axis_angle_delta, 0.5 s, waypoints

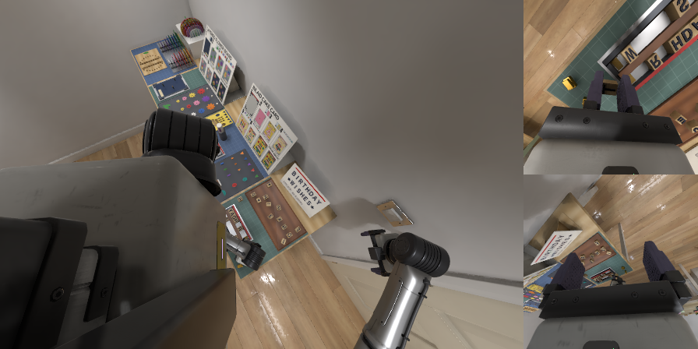R 518 8 1169, 0 0 -100, 0 -100 0, 94. L 66 52 892, -38 19 -91, 45 89 0, 25. Base. Head 85 68. Camera 165 57 1776, 3 37 -93, 100 -9 0

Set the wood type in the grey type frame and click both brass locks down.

right position: 0.0 0.0 0.0
left position: 0.2 4.2 0.1; rotation: 0.00 0.00 -1.00 59.7; gripper: 1.8
base: 0.0 0.0 0.0
